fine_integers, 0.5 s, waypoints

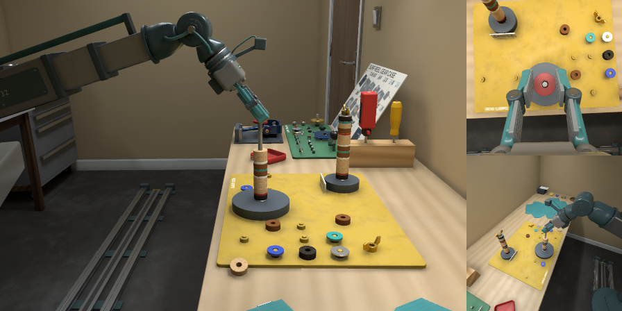R 745 -251 237, 57 -21 -80, -34 -94 1, 29. Base. Camera 448 -1092 424, 25 92 -30, 96 -27 -3
74541,-25084,23677,28299,-4876,9479,2930,0,0,0

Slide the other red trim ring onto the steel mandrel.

74469,-25083,18405,28301,-4876,9477,2108,5,23,0
